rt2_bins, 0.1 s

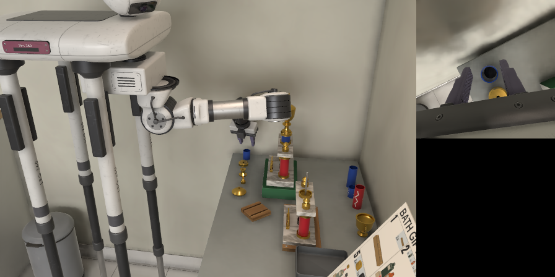R 469 460 79, 11 43 -90, 97 -24 1, 45. Base. Camera 625 -1096 856, -19 88 -44, 98 20 -3

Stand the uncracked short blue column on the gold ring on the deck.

0 128 128 128 128 128 128 150 128 128 128
